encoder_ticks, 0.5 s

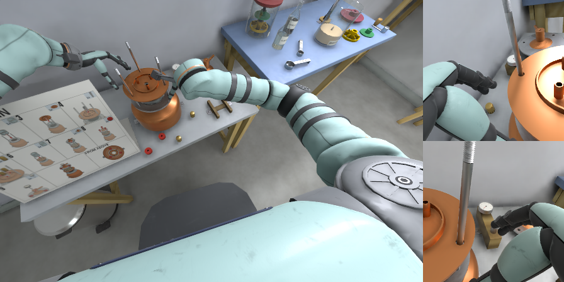R joints 65 34 -53 112 55 -107 145, 552 -14 169, 24 46 -85, 90 -44 2, 81, tips 13 -7 104, 20 86 105, 6 87 105. L joints 73 58 -57 79 117 -56 25, 627 156 179, -19 -43 -88, -90 44 -1, 80, tips 13 7 104, 20 -84 106, 5 -87 105. Torso joints 187. Base. Head -16 56. Camera 160 -18 560, 37 -16 -92, -27 -96 6
2789,2440,1443,3326,2672,836,3700,81,13,-7,104,20,86,105,6,87,105,2881,2705,1399,2947,3379,1411,2329,80,13,7,104,20,-84,106,5,-87,105,187,0,0,2048,1866,2682

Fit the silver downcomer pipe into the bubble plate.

2759,2567,1496,3156,2673,1273,3304,37,13,18,104,20,64,105,6,64,105,2962,2802,1447,3022,3511,1239,2343,38,13,-15,104,20,-64,105,5,-63,105,187,0,0,2048,1866,2682
